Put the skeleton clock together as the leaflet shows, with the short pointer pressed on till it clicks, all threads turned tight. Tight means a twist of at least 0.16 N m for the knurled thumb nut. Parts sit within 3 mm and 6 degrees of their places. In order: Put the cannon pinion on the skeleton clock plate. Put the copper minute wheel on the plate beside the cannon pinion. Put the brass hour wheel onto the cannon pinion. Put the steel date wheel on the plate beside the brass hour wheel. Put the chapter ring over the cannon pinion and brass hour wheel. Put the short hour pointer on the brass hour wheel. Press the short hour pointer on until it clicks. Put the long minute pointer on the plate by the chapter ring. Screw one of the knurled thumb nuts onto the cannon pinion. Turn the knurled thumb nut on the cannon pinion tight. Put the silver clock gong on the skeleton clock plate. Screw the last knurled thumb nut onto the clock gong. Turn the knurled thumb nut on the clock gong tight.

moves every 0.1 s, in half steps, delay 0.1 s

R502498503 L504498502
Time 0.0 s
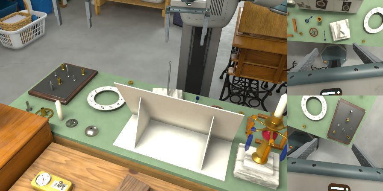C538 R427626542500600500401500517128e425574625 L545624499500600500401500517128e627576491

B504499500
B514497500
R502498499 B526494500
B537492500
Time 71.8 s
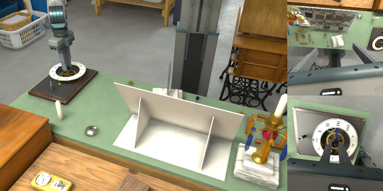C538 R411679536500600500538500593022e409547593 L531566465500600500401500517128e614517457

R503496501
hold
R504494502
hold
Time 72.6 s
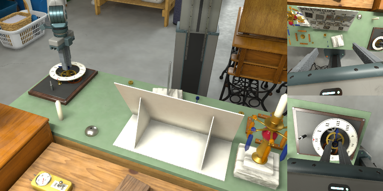C538 R411679536500600500538500593022e409547593 L531566465500600500401500517128e614517457

R503504501
R503504501
hold
hold
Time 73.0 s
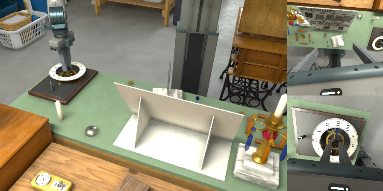C538 R411680536500600500538500593022e409548592 L531566465500600500401500517128e614517457

hold
R503498501500500500510
R503498501500500500509
hold
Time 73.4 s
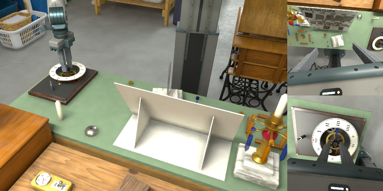C538 R412681536500600500537500593032e409548592 L531566465500600500401500517128e614517457

R503490501
R503480501
R503480501
hold
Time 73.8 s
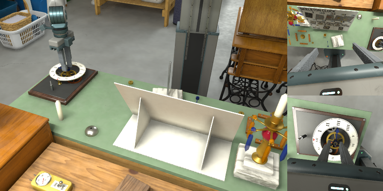C538 R412679536500600500537500593031e409548593 L531566465500600500401500517128e614517457

hold
hold
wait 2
R502498503501500502484
hold
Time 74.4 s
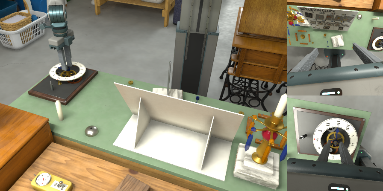C538 R412678536500600500538500593030e409547593 L531566465500600500401500517128e614517457

hold
hold
R503500501
R503506501
R501512502
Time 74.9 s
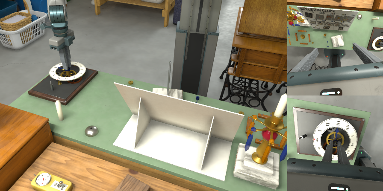C538 R412678536500600500538500593015e409547593 L531566465500600500401500517128e614517457

R501516502
R501516502
R501522502
R502526503
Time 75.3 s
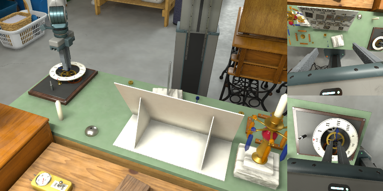C538 R412679536500600500538500593015e409548592 L532566466500600500401500517128e614517457

hold
R503518501
R503502501
R503492501
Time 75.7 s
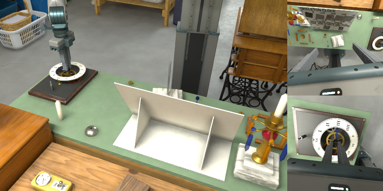C538 R412680536500600500538500593015e409549592 L532566465500600500401500517128e614518457

hold
R504492502
hold
hold
